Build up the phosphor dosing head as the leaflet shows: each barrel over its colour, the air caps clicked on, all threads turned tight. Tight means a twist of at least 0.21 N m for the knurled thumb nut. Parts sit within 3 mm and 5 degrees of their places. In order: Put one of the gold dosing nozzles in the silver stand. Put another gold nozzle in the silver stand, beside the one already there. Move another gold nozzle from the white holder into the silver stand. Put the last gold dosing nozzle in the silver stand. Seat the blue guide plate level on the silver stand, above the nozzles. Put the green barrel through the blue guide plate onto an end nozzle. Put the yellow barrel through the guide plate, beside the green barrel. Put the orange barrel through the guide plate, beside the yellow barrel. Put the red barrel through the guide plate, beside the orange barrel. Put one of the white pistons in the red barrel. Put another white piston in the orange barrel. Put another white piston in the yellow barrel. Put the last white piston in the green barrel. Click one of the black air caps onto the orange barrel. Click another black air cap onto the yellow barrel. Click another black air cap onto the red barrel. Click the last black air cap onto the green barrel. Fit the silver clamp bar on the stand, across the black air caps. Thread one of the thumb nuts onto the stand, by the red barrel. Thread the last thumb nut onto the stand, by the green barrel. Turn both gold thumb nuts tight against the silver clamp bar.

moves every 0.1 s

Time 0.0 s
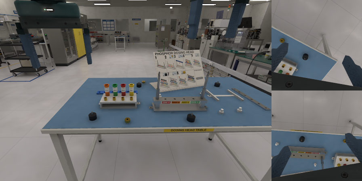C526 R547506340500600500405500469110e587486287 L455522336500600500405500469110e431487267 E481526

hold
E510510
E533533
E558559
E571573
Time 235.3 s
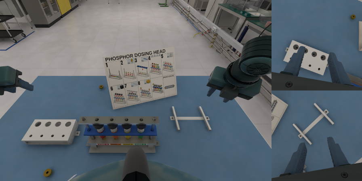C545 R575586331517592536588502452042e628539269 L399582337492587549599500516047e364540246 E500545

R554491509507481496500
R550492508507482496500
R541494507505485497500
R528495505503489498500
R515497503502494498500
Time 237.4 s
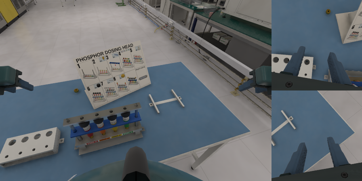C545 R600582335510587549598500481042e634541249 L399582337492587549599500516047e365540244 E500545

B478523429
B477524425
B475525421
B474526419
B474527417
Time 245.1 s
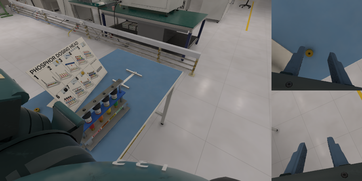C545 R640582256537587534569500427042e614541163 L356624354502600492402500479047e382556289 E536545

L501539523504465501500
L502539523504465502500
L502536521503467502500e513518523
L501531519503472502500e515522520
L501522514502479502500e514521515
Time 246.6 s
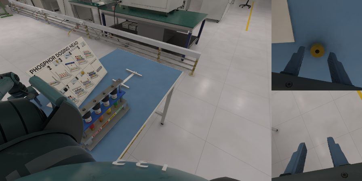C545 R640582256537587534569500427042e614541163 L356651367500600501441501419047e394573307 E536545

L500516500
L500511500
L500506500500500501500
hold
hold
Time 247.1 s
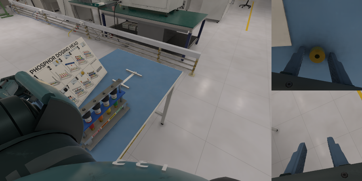C545 R640582256537587534569500427042e614541163 L356654368499600500441499419047e397576310 E536545

hold
L500501500
L500497500500500499460e499503494
L500496500500500499460e500502495
L501497500501500500460e499501497
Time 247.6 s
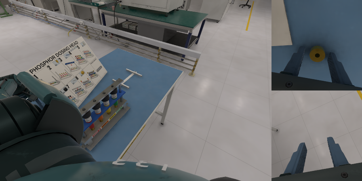C545 R640581256537587534569499427042e614541163 L356653367500600500441500419047e397577308 E536545

Le499501498
hold
hold
L500499500500500500462
hold
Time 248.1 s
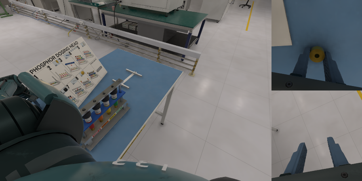C545 R640582256537587534569499427042e614541163 L356653367500600500441500419028e397577308 E536545

hold
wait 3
L500496500
L500491499
L503483493
L506475485
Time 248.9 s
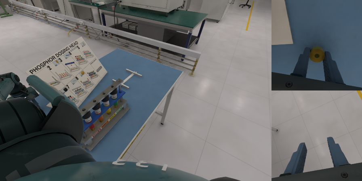C545 R640582256537587534569499427042e614541163 L357648365500600500441500419027e394577303 E536545

L510467474
L514463467500500499500
L517461464
L521462465
L529467471
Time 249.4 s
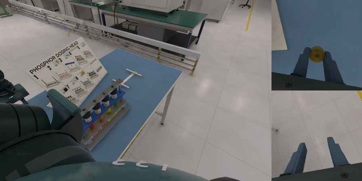C545 R640582256537587534569499427042e614540163 L366629348499600501441500419027e387575278 E536545

L537471478e493485469
L546476486e489473478
L553480491e490473487
L557482494e492476495
L558482495e494482501
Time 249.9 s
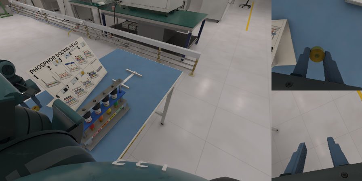C545 R640582256537587534569499427042e614541163 L391617342499600500441499419027e382564267 E536545

L557482496e497491507
L557481496e498495512
L557481496e496487518
L557481495
L557481495
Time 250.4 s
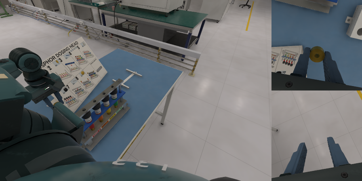C545 R640582256537587534569499427042e614541163 L421607339499600500441500419027e380558274 E536545

L557481496499501498500
L557481496e504495543
L557481496e508493549
L556481495e512485554
L556481495e518479558
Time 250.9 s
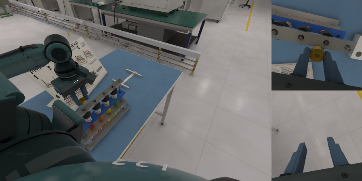C545 R640582256537587534569499427042e614540163 L450597336499600500441500420027e384552298 E536545

L556481495e526476560
L556482495
L557485495
L558489495
L559494495
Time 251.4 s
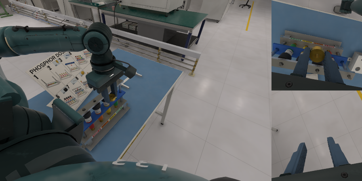C545 R640582256537587534569499427042e614540163 L480589333499600500441500420027e402537328 E536545

L560497496
L560498496e562472534
L560499496499500499500e564475527
L560499496e565478520
L560499496e564484514
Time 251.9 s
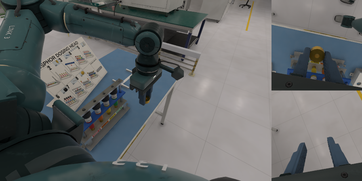C545 R640581256537587534569499427042e614540163 L508589330499600499441499420027e435523345 E536545

L561499496e563489509
L561499496e562494504
L561499496e561496499
L561499497
L561499497
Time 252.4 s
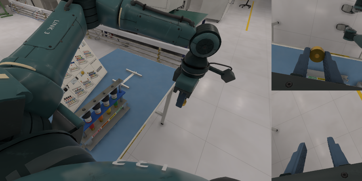C545 R640581256537587534569499427042e614541163 L542589326499600499441499420027e468520346 E536545

L561499497
L560499496501500499500
L560499496
L556499497e549506476
L550499498e543506475
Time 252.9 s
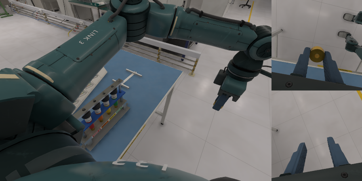C545 R640582256537587534569499427042e614541163 L572589323499600500440499420027e496524336 E536545

L538499499e531506479
L525499500e521505485
L513499502
hold
hold
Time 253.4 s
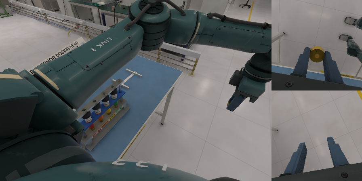C545 R640582256537587534569499427042e614541163 L581589322500600500440500420027e507526330 E536545

hold
hold
hold
L501499501
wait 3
B500500502
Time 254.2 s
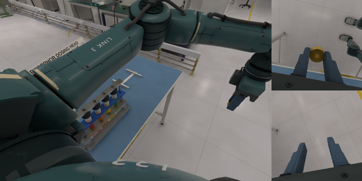C545 R640582256537587534569499427042e614541163 L581589323500600500441500420027e507526330 E536545

B500499506
B500497513
B500495520
B500494527
B500493534
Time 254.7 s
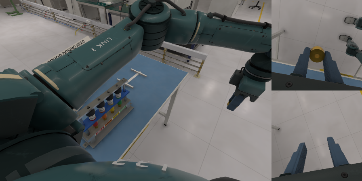C545 R640582256537587534569500427042e614541163 L581589323500600500440500420027e507526330 E536545

B501492540
B501490546
B500489552
B500487558
B501487562
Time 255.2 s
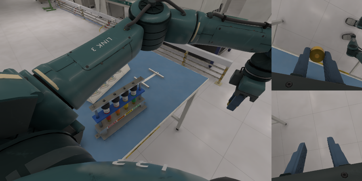C545 R640582256537587534569499427042e614541163 L581589323500600500441500420027e507526330 E536545

B501486567
B501485571
B501484575
B501483579
B501482582
